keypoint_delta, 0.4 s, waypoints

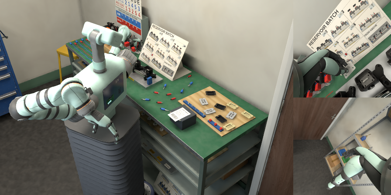R -180 779 811, 0 100 0, 88 0 -48, 81, tips 13 -10 103, 18 89 104, 3 90 105. L -114 1112 2049, 0 100 -1, -76 0 -64, 2, tips 13 -33 105, 20 -48 105, 5 -47 106. Base. Camera 1284, -3 60 80, 100 4 0

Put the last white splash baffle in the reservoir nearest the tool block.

R500500501500500499500499499 L384523589500500505495500497t500498499i500501500m500501499 B500500500
